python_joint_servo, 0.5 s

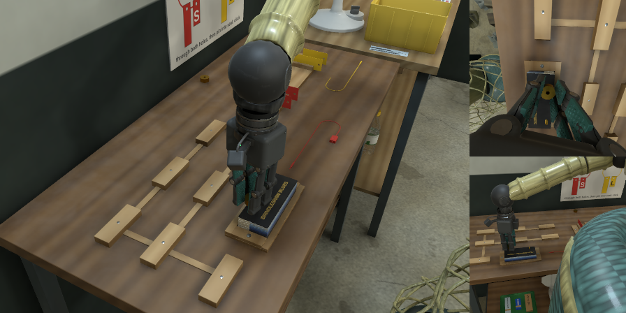R joints 107 3 74 104 -76 -72 -159, 553 243 73, -1 -1 -100, 97 -25 0, 21. Torso joints 556. Camera 340 752 580, 35 -71 -61, -89 -46 3
arm.servo_j([1.871, 0.057, 1.288, 1.824, -1.328, -1.253, -2.776])
arm.gripper.move(0.021)
torso.move(0.556)

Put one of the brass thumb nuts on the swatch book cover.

arm.servo_j([1.853, 0.054, 1.283, 1.821, -1.348, -1.248, -2.769])
arm.gripper.move(0.009)
